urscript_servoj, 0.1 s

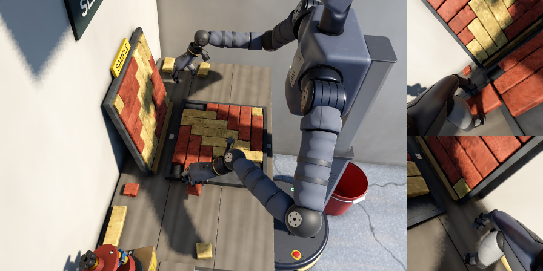R joints 18 38 -16 86 47 -64 -18, 551 -338 54, -6 -8 -99, 90 43 -9, 57, tips 15 11 125, 24 83 126, 6 83 126, -10 40 66, -21 39 59. L joints 4 56 -47 122 -4 -56 69, 423 240 54, 15 0 -99, -99 2 -15, 44, tips 15 -17 125, 24 -76 125, 6 -76 125, -10 -43 56, -22 -42 51. Torso joints 822. Base. Camera 327 996 1176, 6 -66 -75, -99 -12 2
servoj([0.3071, 0.6563, -0.2711, 1.5052, 0.8220, -1.1131, -0.3133]) # right
rq_move(104) # right
set_thumb([0.015, 0.011, 0.125]) # right
set_index([0.024, 0.083, 0.126]) # right
set_middle([0.006, 0.083, 0.126]) # right
set_ring([-0.010, 0.040, 0.066]) # right
set_little([-0.021, 0.039, 0.059]) # right
servoj([0.0695, 0.9815, -0.8143, 2.1364, -0.0687, -0.9837, 1.2043]) # left
rq_move(139) # left
set_thumb([0.015, -0.017, 0.125]) # left
set_index([0.024, -0.076, 0.125]) # left
set_middle([0.006, -0.076, 0.125]) # left
set_ring([-0.010, -0.043, 0.056]) # left
set_little([-0.022, -0.042, 0.051]) # left
set_torso([0.822])
set_base([0.000, 0.000, 0.0000])

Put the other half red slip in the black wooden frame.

servoj([0.4001, 0.6453, -0.2320, 1.3052, 0.8284, -1.0528, -0.3273]) # right
servoj([0.0036, 0.9018, -0.8421, 2.2034, -0.2174, -1.0843, 1.2286]) # left
rq_move(178) # left
set_thumb([0.019, -0.058, 0.110]) # left
set_index([0.022, -0.054, 0.120]) # left
set_middle([0.005, -0.055, 0.118]) # left
set_little([-0.021, -0.041, 0.052]) # left
set_base([0.000, 0.000, 0.0001])
